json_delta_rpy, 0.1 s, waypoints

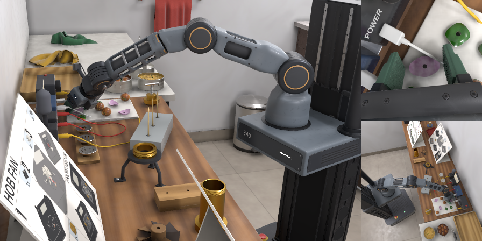R 606 -458 32, 23 -65 -72, -95 -33 -1, 61. Base. Camera 1089 912 576, -52 -77 -38, -84 55 3

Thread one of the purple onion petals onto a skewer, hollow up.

{"arm": {"position": {"x": -1.0, "y": 0.0, "z": -0.1}, "rotation": {"roll": 0.1, "pitch": -0.1, "yaw": -0.1}}, "base": {"forward": 0.1, "left": 0.0, "turn_left": 0.0}}
